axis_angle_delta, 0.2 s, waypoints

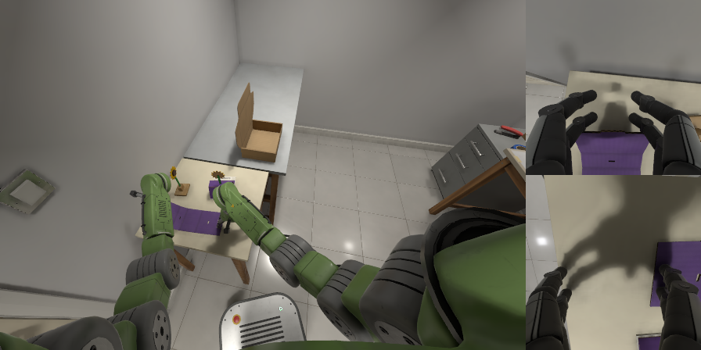R 472 37 16, 0 -2 -100, 32 95 -2, 126, tips 18 -74 147, 18 74 147, -18 74 147, -18 -74 147. L 585 377 62, 14 41 -90, 95 -32 0, 48, tips 18 32 147, 18 -32 146, -18 -32 147, -18 32 147. Base. Camera 105 -13 850, 59 -12 -80, -20 -98 0

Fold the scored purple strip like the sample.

right position: -0.3 -0.3 -0.7; rotation: -0.92 0.38 -0.02 2.1; gripper: 11.7; thumb: 0.0 0.0 0.0; index: 0.0 -0.7 0.2; middle: 0.0 -0.5 0.2; ring: 0.0 0.0 0.0
left position: -0.7 -2.1 0.9; rotation: -0.33 0.94 0.09 0.4; gripper: 4.8; thumb: 0.0 0.0 0.0; index: 0.0 0.0 0.0; middle: 0.0 0.0 0.0; ring: 0.0 0.0 0.0
